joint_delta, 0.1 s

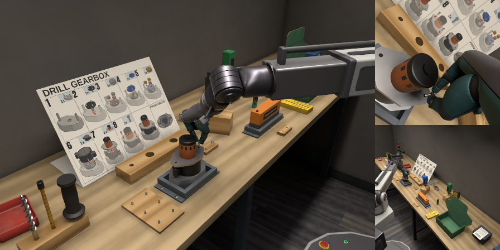R joints -30 89 154 -35 -77 51, 684 246 119, -12 -21 -97, 93 -37 -4, 0, tips 16 40 122, 16 59 122, 7 33 76, -8 30 68, -17 31 61. Torso joints 693. Base. Camera 470 971 575, 29 -83 -48, -95 -32 -1

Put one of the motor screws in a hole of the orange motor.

R494494495477512517500t501507497i501495499m500500500r500500498l501500501 B500500500
